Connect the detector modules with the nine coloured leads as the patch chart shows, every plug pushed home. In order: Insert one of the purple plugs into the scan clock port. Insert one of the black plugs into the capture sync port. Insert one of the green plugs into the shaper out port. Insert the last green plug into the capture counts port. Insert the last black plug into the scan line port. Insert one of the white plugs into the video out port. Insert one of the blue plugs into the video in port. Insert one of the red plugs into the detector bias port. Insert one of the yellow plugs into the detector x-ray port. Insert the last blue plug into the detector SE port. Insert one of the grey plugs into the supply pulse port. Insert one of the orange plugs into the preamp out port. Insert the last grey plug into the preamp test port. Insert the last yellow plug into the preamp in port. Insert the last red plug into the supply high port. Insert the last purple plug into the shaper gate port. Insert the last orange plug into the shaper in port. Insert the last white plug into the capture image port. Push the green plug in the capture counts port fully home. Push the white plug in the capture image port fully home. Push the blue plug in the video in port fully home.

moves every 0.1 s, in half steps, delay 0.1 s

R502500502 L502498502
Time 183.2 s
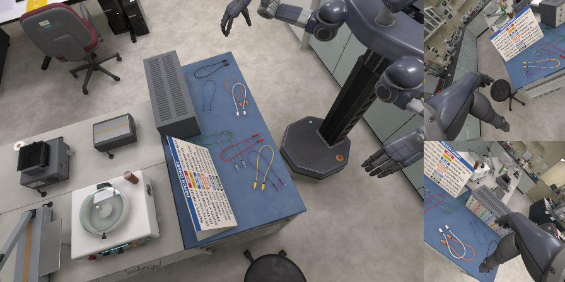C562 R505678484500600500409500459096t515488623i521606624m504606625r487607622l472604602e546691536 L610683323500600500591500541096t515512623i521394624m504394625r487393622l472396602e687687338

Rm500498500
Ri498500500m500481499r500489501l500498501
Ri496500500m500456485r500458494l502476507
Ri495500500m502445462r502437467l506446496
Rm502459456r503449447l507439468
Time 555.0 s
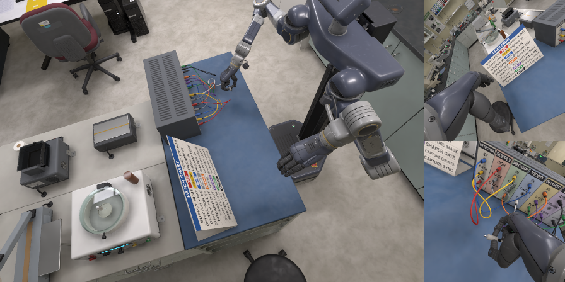C562 R490767475508597476404501472001t517535606i520556608m507545562r490543556l478542551e543710566 L546683325500600500596500526096t515512623i521394624m504394625r487393622l472396602e614695324

R478460581500564492500t503514492i503486491e524476511
R479472585501570490500t503516491i504485490e517486507
R479480585498572491500t503518490i504483489e512490503
R479484585498572491500t503518489i504483488e507488504
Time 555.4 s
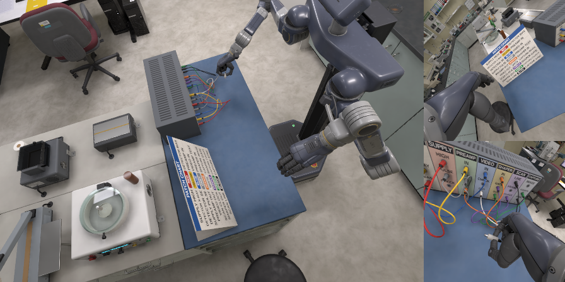C562 R485759493501596473403508521000t517535606i519555608m507545563r490543556l478542551e550705570 L546683325500600500596500526096t515512623i521394624m504394625r487393622l472396602e614695324

R479484585496574491500e501488502
R477484583496574493500e496488501
R474484580496570493500
R461484572495566495500
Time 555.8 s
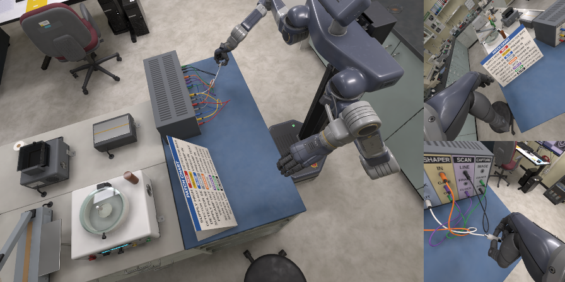C562 R479756511491595471429515569000t517535606i519555608m507545563r490543556l478542551e551703570 L546683325500600500596500526096t515512623i521394624m504394625r487393622l472396602e614695324

R439486556495560496500t502517490i504483489
R417488537495550496500t501516491i503485490e431492471
R401490520497536497500e421490462
R399492512498524499500t502517491i503483489e423492454
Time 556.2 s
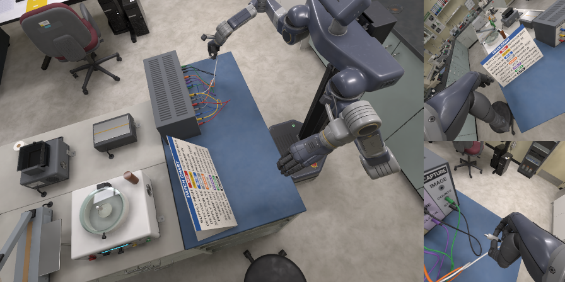C562 R464753522483594472464520591000t516535606i519555608m507545563r490543556l478542551e542702566 L546682325500600500596500526096t515512623i521394624m504394625r487393622l472396602e614695324

R409492506500514500500t503518490i503483488e434496455
R424492504e449496461
R447494504e466496472
R470496504501500502500
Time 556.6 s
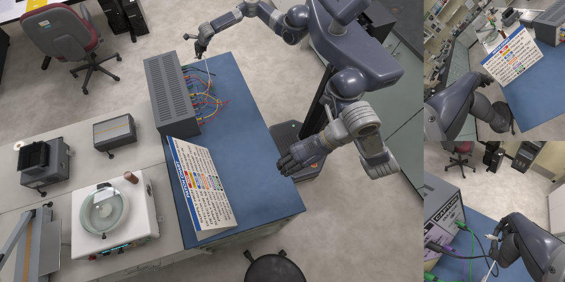C562 R444751523481595473473521594000t516535606i519555608m507545563r490543556l478542551e527701557 L546683325500600500596500526096t515512623i521394624m504394625r487393622l472396602e614695324

R489498501t503517490i503483489
R498498499t502513493i502487492m500500499
Rt501508496i501491495r500501499
Rr500500499
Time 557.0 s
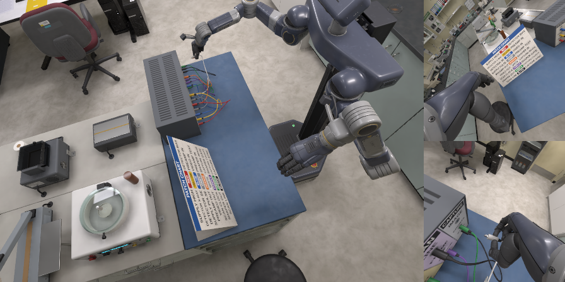C562 R442751523481594474473521594000t516535606i519555608m507545562r490543556l478542551e525700555 L546683325500600500596500526096t515512623i521394624m504394625r487393622l472396602e614695324

Rt502508496
hold
R490500497501504498500
R475500493501506496500
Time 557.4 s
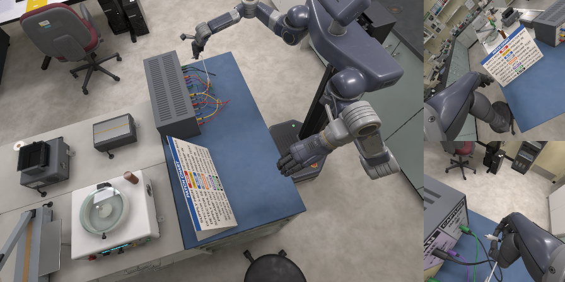C562 R441751523481595474473521594001t516535606i519555608m507545562r490543555l478542551e525700555 L546683325500600500596500526096t515512623i521394624m504394625r487393622l472396602e614695324

R460498489502508492500
R450498486503512490500
R454498487502510492500
R469498492502508494500
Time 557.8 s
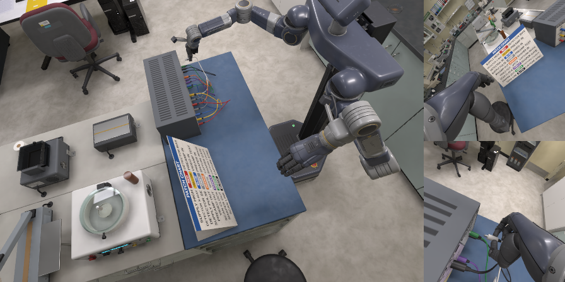C562 R432751521485596476481521596001t516535606i519555608m507545562r490543555l478542551e516700545 L546683325500600500596500526096t515512623i521394624m504394625r487393622l472396602e614695324

R486498498t501509496m500500501
hold
R501500502
Rt501509496
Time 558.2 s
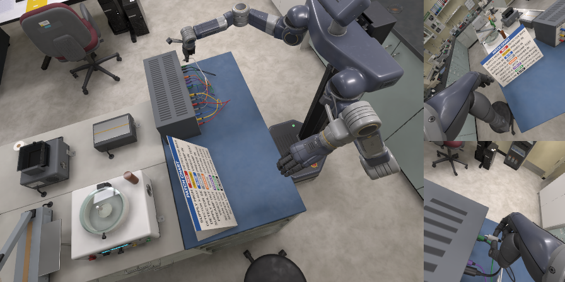C562 R429751520486596477484521597001t516534606i519555608m507545563r490543555l478542551e512700539 L546683325500600500596500526096t515512623i521394624m504394625r487393622l472396602e614695324

hold
R495498496
R487498494499500502500
R485498494
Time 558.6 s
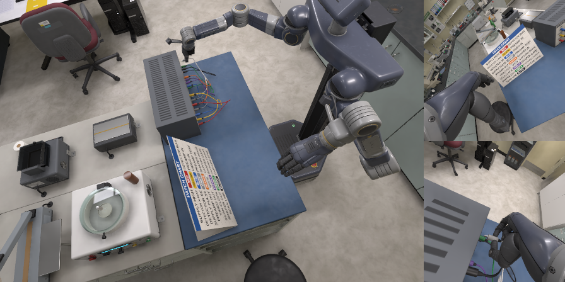C562 R427751520486596477484521597001t516534606i519555608m507545563r490543555l478542551e511700539 L546683325500600500596500526096t515512623i521394624m504394625r487393622l472396602e614695324

R488498497e490494483
R490498497
R492498500
R492500498
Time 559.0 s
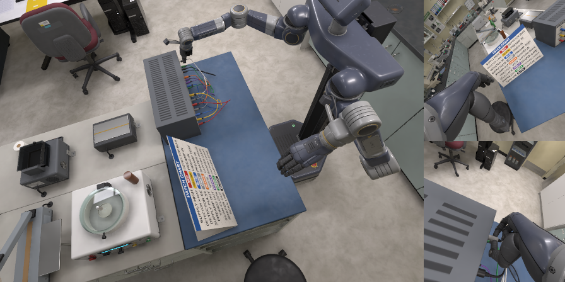C562 R424751518485596477484521597001t516535606i519555608m507545563r490543555l478542551e509699535 L546683325500600500596500526096t515512623i521394624m504394625r487393622l472396602e614695324

R491498493i502490494
R492498492t502511494i503488492
R491498489t502513493i503486491
R489500489t503515492i503485490
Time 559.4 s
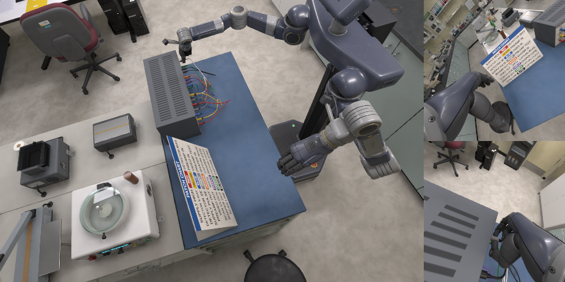C562 R423751518485596477485521597001t515535606i519555608m507545563r490543555l478542551e508699533 L546682325500600500596500526096t515512623i521394624m504394625r487393622l472396602e614695324

R487500488t504516491i504483488
R487500486499498502500t504517490i504482487
R485498486
Rt505517491
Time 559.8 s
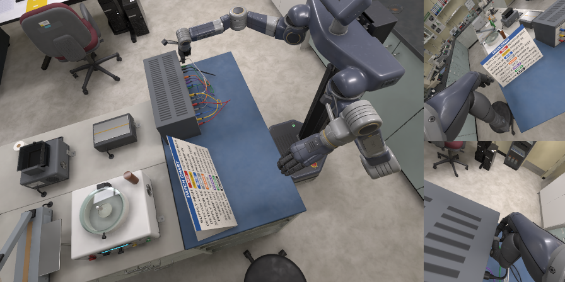C562 R422751518485596477485520597000t513536605i519556608m507545563r490543555l478542551e507699531 L546682325500600500596500526096t515512623i521394624m504394625r487393622l472396602e614695324

hold
hold
hold
R503498497
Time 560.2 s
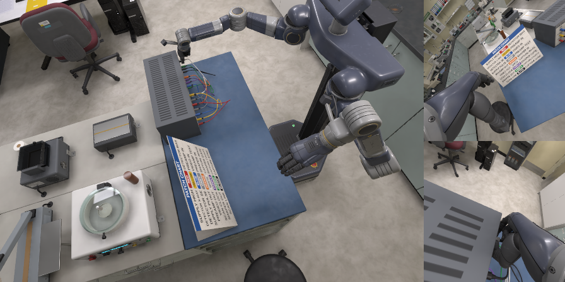C562 R421751518485596477485520597000t513536605i519556608m507545563r490543555l478542551e507700530 L546682325500600500596500526096t515512623i521394624m504394625r487393622l472396602e614695324

R510498503
R510500503
R508498500
hold
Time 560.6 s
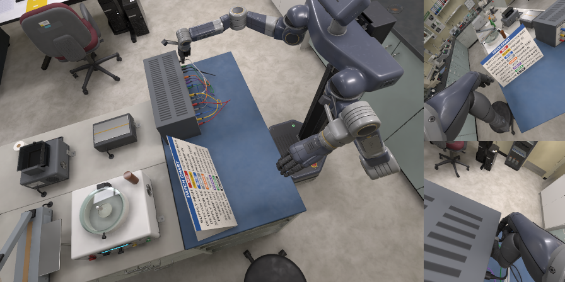C562 R422752518485596477484520597000t514536606i519555608m507545563r490543555l478542551e508700533 L546683325500600500596500527096t515512623i521394624m504394625r487393622l472396602e614695324

hold
Rt503513493i503486491
Rt501505498i501495497
R506498502t500499500i500501500
Rt500498500i500502500
